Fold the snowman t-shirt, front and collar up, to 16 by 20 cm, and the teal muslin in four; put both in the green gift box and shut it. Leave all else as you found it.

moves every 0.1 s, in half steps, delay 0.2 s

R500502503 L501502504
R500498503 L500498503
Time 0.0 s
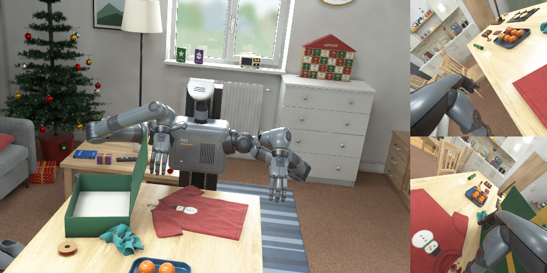C520 R469682650500600499493499400096t517487622i529606624m506607625r482607621e389666697 L583687621501600500505500600096t517513622i529394623m506393625r482393621e626698705

R500490503e503498492 L501490504e497482484
R498478504e503486492 L498480504e495472486
R500470506e503476492 L498470504e495460486
R500462506e505466493 L498464504e498452486
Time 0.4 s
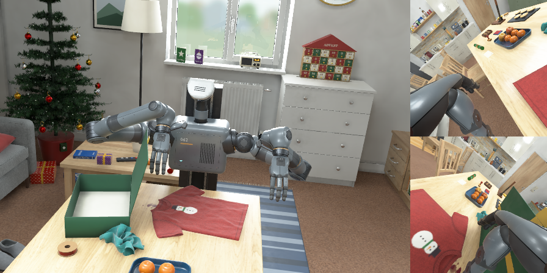C520 R469679650500600500493500400096t517487622i529606624m506607625r482607621e389663697 L583685621500600500505500600096t517513622i529394623m506393625r482393621e626695705

R500454503e505464490 L501456504e497448481
R500448503e508462488 L501448504e495444480
R500452503e506462489 L501452504e495446483
R503452503e506462489 L503454506e497446484
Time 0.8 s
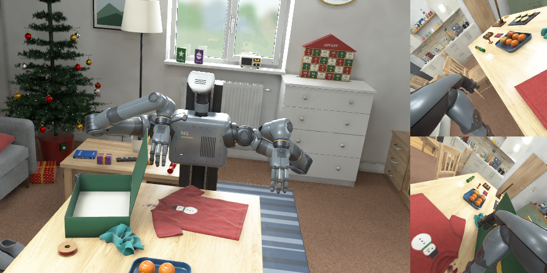C520 R469668651499600500493500400096t517487622i529606624m506607625r482607621e389654697 L582673621500600500506500600096t517513622i529394623m506393625r482393621e626686704

R503460503e506466489 L503460506e498452486
R501464504e505472490 L501466504e497456484
R500466503e505474490 L500468503e497456484
R500464503e505472490 L498464504e497456484
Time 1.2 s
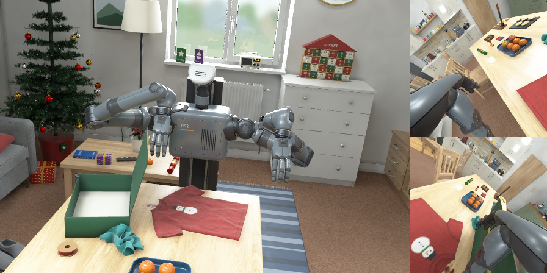C520 R469660651500600500493500400096t517487622i529606624m506607625r482607621e390645697 L583666621500600500506500600096t517513622i529394623m506393625r482393621e626677704

R501464504e505472490 L500464506e495456486
R501462504e505468490 L500462506e495452486
R501458504e505464490 L501460504e497448484
R500458503e505466490 L501460504e497450484
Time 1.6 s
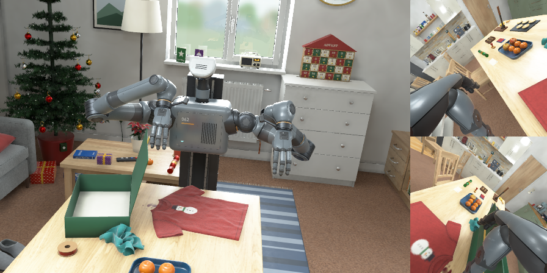C520 R469651651500600500493500400096t517487622i529606624m506607625r482607621e390636697 L582657621500600500506500600096t517513622i529394623m506393625r482393621e626668704

R500458503e505468490 L501460504e495450483
R500460503e505468490 L500460506e497450484
R501462504e505468490 L500462506e497452484
R501462504e505468490 L501462504e495452483
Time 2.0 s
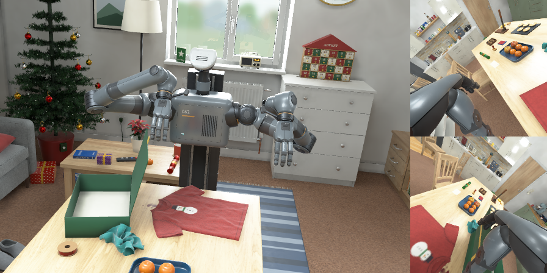C520 R469641650500600500493500400096t517487622i529606624m506607625r482607621e390627697 L582647621500600500506500600096t517513622i529394623m506393625r482393621e626659704

R501458504e505466490 L501460504e495450483
R501460504e505468490 L500462506e497450484
R500462503e505470490 L500464506e497452484
R498466504e505472490 L501466504e495454483
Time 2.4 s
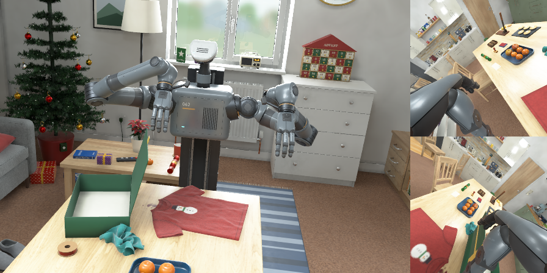C520 R469633650500600500493500400096t517487622i529606624m506607625r482607621e390618697 L582639621500600500506500600096t517513622i529394623m506393625r482393621e626650705

R501470504e503472492 L501472504e495456486
R501480504e503482492 L500484506e496468487
L500494506
hold
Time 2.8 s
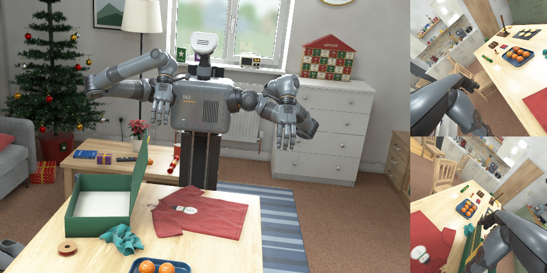C520 R469627650500600500493500400096t517487622i529606624m506607625r482607621e389611698 L583633621501600500505500600096t517513622i529394623m506393625r482393621e626643706

hold
hold
hold
hold
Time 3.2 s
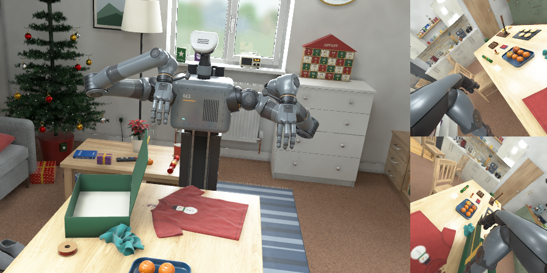C520 R469627650500600500493500400096t517487622i529606623m506607625r482607621e389611698 L583633621501600500505500600096t517513622i529394623m506393625r482393621e626643705

B499500495
B498500486
B497500474
L497500505 B496500464
R495500507 L494500505 B495500455
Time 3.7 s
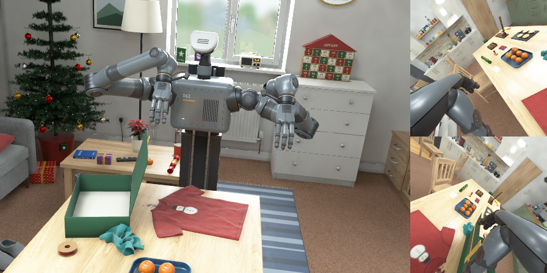C520 R465627653499600500489500401096t517487622i529606623m506607625r482607621e387611703 L578633619500600500509500600096t517513622i529394623m506393625r482393621e624643702

B494500447
B493500440
L500500506 B492501435
R500498506 B490501430
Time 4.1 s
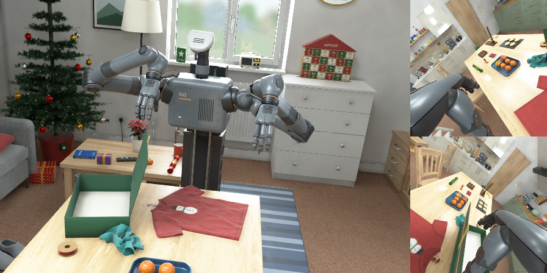C520 R449627663499600500473500404096t517487622i529606623m506607625r482607621e381611726 L555633612501600500525500597096t517513622i529394623m506393625r482393621e614643685

L500500506 B489501428
B489501426
B490501423
B492501421
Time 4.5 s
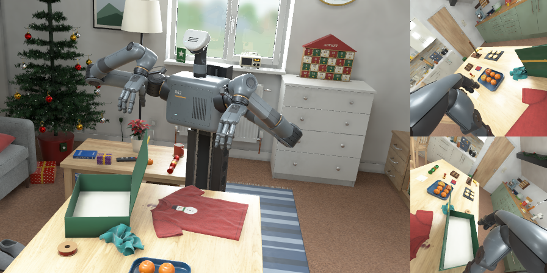C520 R431627683500600500452500412096t517487622i529606624m506607625r482607621e379611759 L522633609501600500546500589096t517513622i529394623m506393625r482393621e597643668

L500502503 B492501423
B493501427
B493501432
L507500505 B493501439
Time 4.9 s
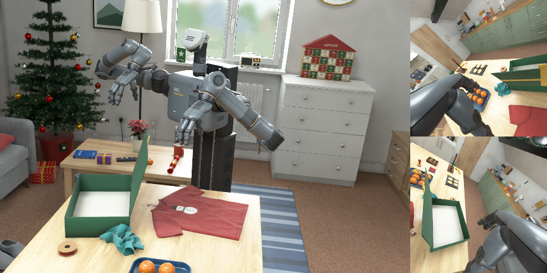C520 R417627706500600500433500426096t517487622i529606623m506607625r482607621e384611793 L489633613501600500566500575096t517513622i529394623m506393625r482393621e575643653

B492501441
B494501450
B496501465
L478488536 B498500474
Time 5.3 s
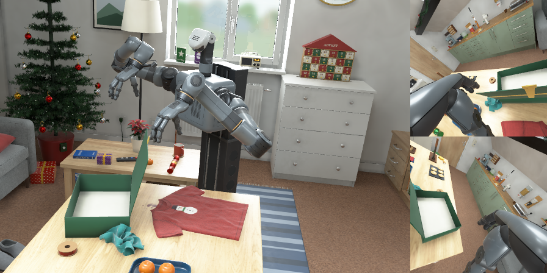C520 R414626722498600502421499438096t517487622i529606623m506607625r482607621e395611822 L467634618500600501578500563096t517513622i529394623m506393625r482393621e556641644

R488500529 L499490520 B499500485
R503498506 L513500494 B498500496
R502498493 B488500503
R495502494497502497500 B473500504
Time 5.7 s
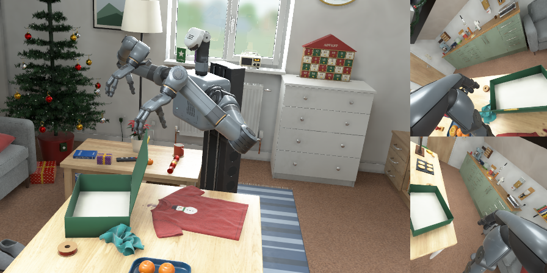C520 R411627733499600500418499442096t517487622i529606623m506607625r482607621e400611831 L459632626501600499581500559096t517513622i529394623m506393625r482393621e550641642

R495500515 B459500502
B452500501
R503494540 B454500500
L508492515 B465500501
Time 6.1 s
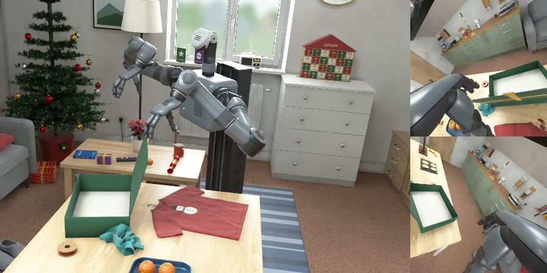C520 R423627738500600501418500442096t517487622i529606623m506607625r482607621e413611841 L472634632501600500581499559096t517513622i529394623m506393625r482393621e563641652

B480500503
B494500507
B500500513
R496508474501498499500 B501500524
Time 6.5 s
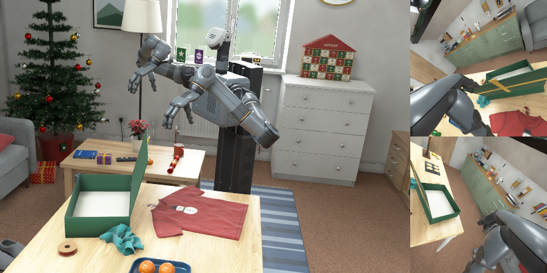C520 R431626748500600498419499442096t517487622i529606623m506607625r482607621e419612843 L483631642500600499580501560096t517513622i529394623m506393625r482393621e572642658

R511502477 B500500536
R516498488503498503500 L513504491 B499500548
R508500503 L508498506 B499500557
B499500564
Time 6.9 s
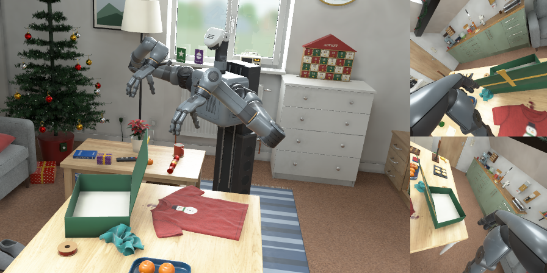C520 R437627732499600501426500433096t517487622i529606623m506607625r482607621e412612826 L498634631500600501574499568096t517513622i529394623m506393625r482393621e585642663

B498500570
B498500574
R488498529 L499488523 B498500576
R489502502 B498500576
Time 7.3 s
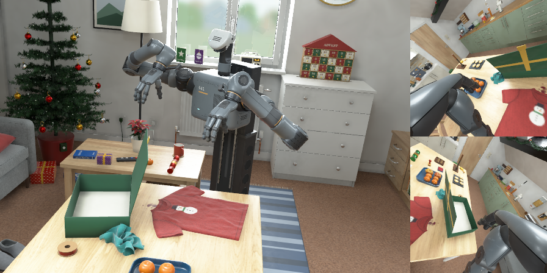C520 R450627715498600501441499419096t517487622i529606623m506607625r482607621e407611806 L530632631500600499558500582096t517513622i529394623m506393625r482393621e609641676

R492504491499500496500 B498500574
R493502495 B498500570
B499500563
R483498520 B499500555
